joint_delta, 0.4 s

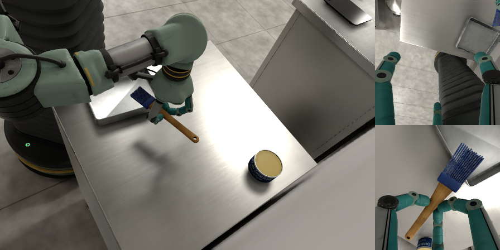R joints 76 49 -73 97 -139 119 119, 518 -301 97, 1 0 -100, 41 91 0, 12, tips 0 -24 133, 5 6 131, -8 6 131. L joints 114 11 -90 91 -105 115 -48, 453 -11 296, 0 0 -100, 0 -100 0, 142, tips 0 82 147, 71 -41 147, -71 -41 147. Torso joints 404. Camera 533 -694 643, 7 57 -82, 96 20 22

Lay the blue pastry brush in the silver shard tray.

R474521489721510502494488t500507496i500495499m500497499 L500500500500500500500500
